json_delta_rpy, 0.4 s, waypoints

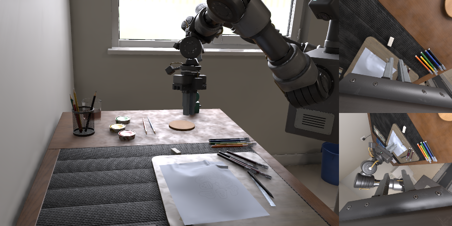R 500 173 303, -56 69 -46, -5 -58 -81, 33. L 397 392 146, -9 12 -99, -28 -95 -9, 13. Camera -126 1285 469, 53 -79 -31, -82 -57 4

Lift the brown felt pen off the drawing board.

{"right": {"position": {"x": 0.1, "y": 0.2, "z": -0.2}}, "left": {"position": {"x": -110.1, "y": -16.8, "z": -87.3}, "rotation": {"roll": 3.6, "pitch": 28.0, "yaw": -0.2}}}
